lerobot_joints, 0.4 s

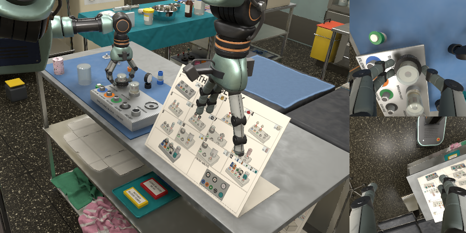R joints -14 129 120 119 -59 -63, 409 -384 364, 0 0 -100, 0 100 0, 126, tips 0 -75 146, 12 74 147, -12 74 147. L joints -2 42 98 42 -94 -168, 406 444 82, -1 0 -100, 99 12 -1, 55, tips 0 37 146, 12 -36 146, -12 -34 146. Torso joints 861. Base. Camera 99 -914 736, 32 80 -51, 94 -34 6
{"right_j1.pos": -13.9, "right_j2.pos": 129.0, "right_j3.pos": 120.0, "right_j4.pos": 118.5, "right_j5.pos": -59.1, "right_j6.pos": -63.1, "right_grip.pos": 100, "right_thumb_x.pos": 0.0, "right_thumb_y.pos": -74.9, "right_thumb_z.pos": 145.6, "right_index_x.pos": 11.5, "right_index_y.pos": 73.6, "right_index_z.pos": 146.7, "right_middle_x.pos": -11.5, "right_middle_y.pos": 73.6, "right_middle_z.pos": 146.7, "left_j1.pos": -2.4, "left_j2.pos": 42.1, "left_j3.pos": 97.6, "left_j4.pos": 42.2, "left_j5.pos": -93.7, "left_j6.pos": -168.2, "left_grip.pos": 43, "left_thumb_x.pos": 0.0, "left_thumb_y.pos": 37.0, "left_thumb_z.pos": 145.6, "left_index_x.pos": 11.5, "left_index_y.pos": -35.6, "left_index_z.pos": 146.4, "left_middle_x.pos": -11.5, "left_middle_y.pos": -34.0, "left_middle_z.pos": 146.5, "t1.pos": 861.0, "forward.pos": 0.0, "left.pos": 0.0, "turn_left.pos": 0.0}

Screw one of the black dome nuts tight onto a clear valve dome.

{"right_j1.pos": -13.9, "right_j2.pos": 129.1, "right_j3.pos": 120.0, "right_j4.pos": 118.6, "right_j5.pos": -59.1, "right_j6.pos": -63.1, "right_grip.pos": 100, "right_thumb_x.pos": 0.0, "right_thumb_y.pos": -74.9, "right_thumb_z.pos": 145.6, "right_index_x.pos": 11.5, "right_index_y.pos": 73.6, "right_index_z.pos": 146.8, "right_middle_x.pos": -11.5, "right_middle_y.pos": 73.6, "right_middle_z.pos": 146.8, "left_j1.pos": -2.4, "left_j2.pos": 42.2, "left_j3.pos": 97.4, "left_j4.pos": 42.5, "left_j5.pos": -93.6, "left_j6.pos": -159.2, "left_grip.pos": 48, "left_thumb_x.pos": 0.0, "left_thumb_y.pos": 39.0, "left_thumb_z.pos": 145.6, "left_index_x.pos": 11.5, "left_index_y.pos": -38.2, "left_index_z.pos": 146.4, "left_middle_x.pos": -11.5, "left_middle_y.pos": -38.5, "left_middle_z.pos": 146.5, "t1.pos": 861.0, "forward.pos": 0.1, "left.pos": 0.0, "turn_left.pos": 0.0}
